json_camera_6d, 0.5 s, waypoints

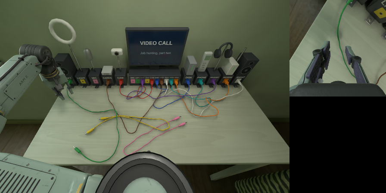R -418 -18 654, -10 55 83, 78 -47 41, 38. Base. Head 0 50. Camera 571, 0 -65 -76
{"arm": {"position": [-0.418, -0.018, 0.654], "rotation": [-0.617, -0.690, 0.377, 0.780, -0.473, 0.410], "gripper": 0.038}, "base": [0.000, 0.000, 0.000], "head": [0.002, 0.868]}

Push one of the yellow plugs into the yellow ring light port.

{"arm": {"position": [-0.362, 0.039, 0.609], "rotation": [-0.986, -0.169, -0.002, 0.129, -0.759, 0.638], "gripper": 0.038}, "base": [0.000, 0.000, 0.000], "head": [0.002, 0.867]}
